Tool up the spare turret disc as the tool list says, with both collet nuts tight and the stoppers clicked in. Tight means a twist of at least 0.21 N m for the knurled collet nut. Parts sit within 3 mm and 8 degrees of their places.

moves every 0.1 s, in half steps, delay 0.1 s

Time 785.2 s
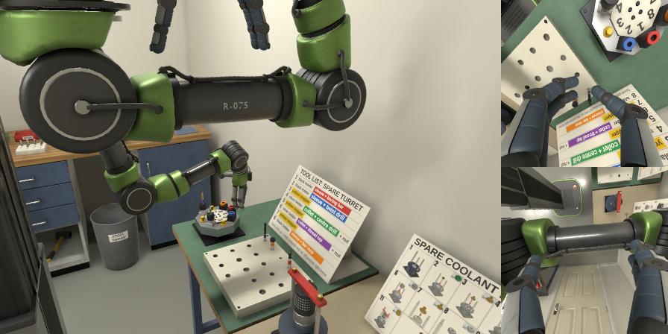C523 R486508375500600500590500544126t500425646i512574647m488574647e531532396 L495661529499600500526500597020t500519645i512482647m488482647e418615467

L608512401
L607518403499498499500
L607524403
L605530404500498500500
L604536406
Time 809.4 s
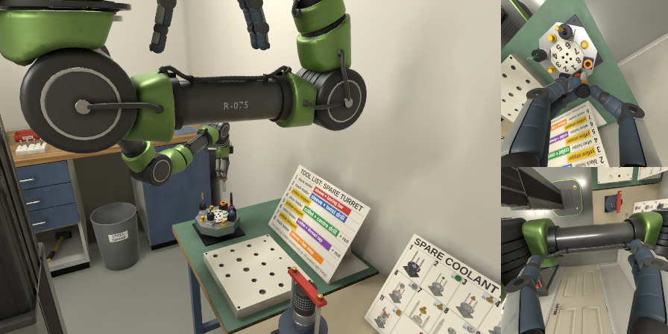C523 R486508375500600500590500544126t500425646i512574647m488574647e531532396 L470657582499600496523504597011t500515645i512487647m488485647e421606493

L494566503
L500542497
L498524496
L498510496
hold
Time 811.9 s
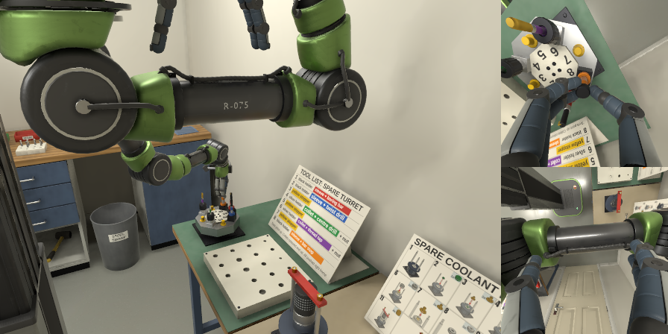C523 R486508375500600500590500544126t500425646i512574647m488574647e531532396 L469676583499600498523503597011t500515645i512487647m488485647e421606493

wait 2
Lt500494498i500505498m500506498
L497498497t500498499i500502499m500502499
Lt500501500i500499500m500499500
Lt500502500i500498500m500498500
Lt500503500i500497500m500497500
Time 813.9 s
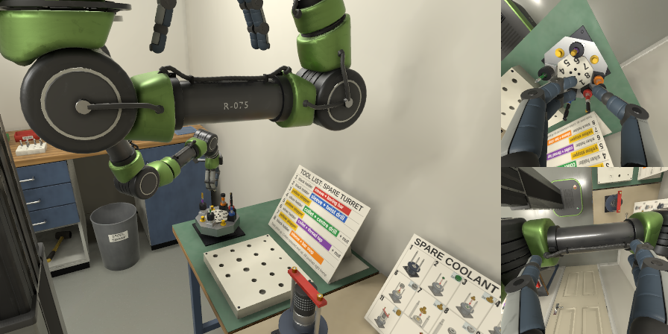C523 R486508375500600500590500544126t500425646i512574647m488574647e531532396 L455657569500600499523501597023t500521645i512480647m488480647e409614477

L425450420501500501500t500521500i500479500m500480500
L438468435t500526500i500474500m500474500
L455484452t500528500i500472500m500472500
L471498472t500525500i500474500m500474500
L484504485m500482499
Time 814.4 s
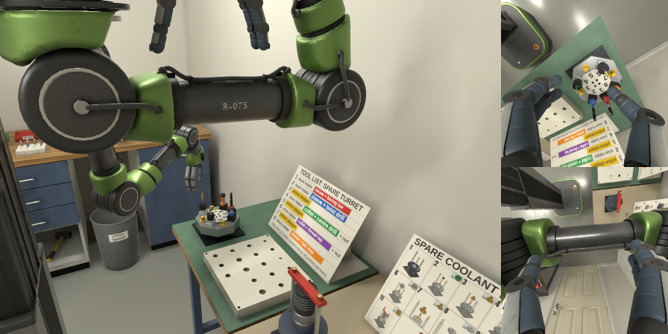C523 R486508375500600500590500544126t500425646i512574647m488574647e531532396 L444651557500600500523500597084t500551646i512450647m488451647e402617464

Li500491499
hold
hold
Lt500501500
hold
L499500499
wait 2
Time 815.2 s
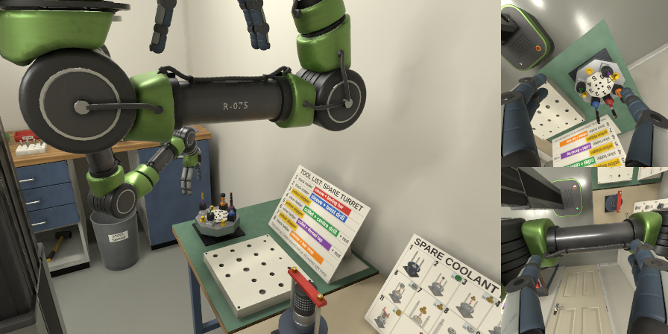C523 R486508375500600500590500544126t500425646i512574647m488574647e531532396 L442652556500600500523500597110t500564646i512437647m488437646e402617463

hold
hold
hold
hold
hold
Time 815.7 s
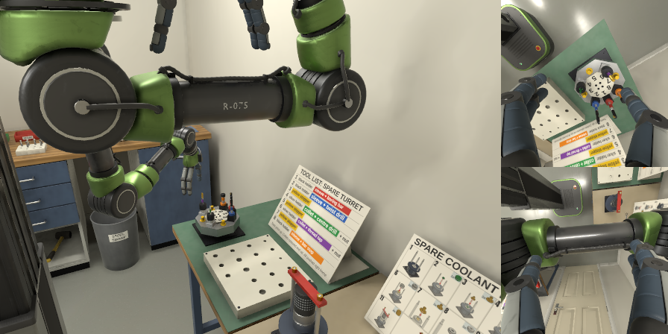C523 R486508375500600500590500544126t500425646i512574647m488574647e531532396 L443652556500600500523500597110t500564646i512437647m488437646e402617463

hold
hold
hold
hold
hold
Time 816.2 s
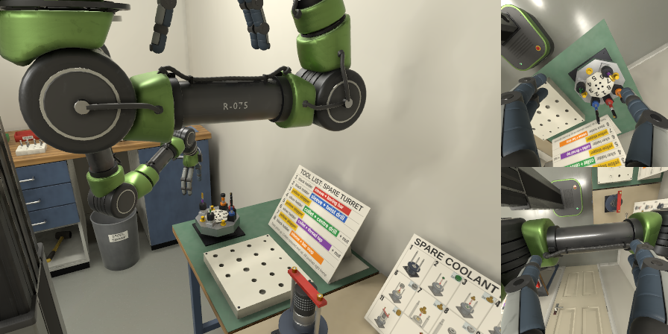C523 R486508375500600500590500544126t500425646i512574647m488574647e531532396 L442652556500600500523500597110t500564646i512437647m488437646e402617463

done
